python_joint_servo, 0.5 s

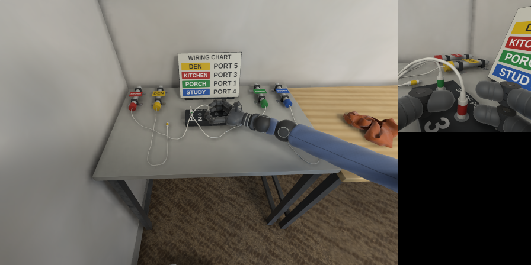R joints 49 50 -71 106 -5 10 151, 813 -6 64, 42 91 -8, 91 -42 -2, 23, tips 0 -24 159, 15 22 160, -15 22 160. Torso joints 646. Camera 136 -2 622, 68 4 -73, 6 -100 0
arm.servo_j([0.849, 0.865, -1.234, 1.859, -0.081, 0.181, 2.637])
arm.gripper.move(0.023)
arm.move_thumb(0.000, -0.024, 0.159)
arm.move_index(0.015, 0.022, 0.160)
arm.move_middle(-0.015, 0.022, 0.160)
torso.move(0.646)

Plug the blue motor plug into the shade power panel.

arm.servo_j([0.841, 0.892, -1.225, 1.876, -0.082, 0.192, 2.641])
arm.move_thumb(0.000, -0.023, 0.158)
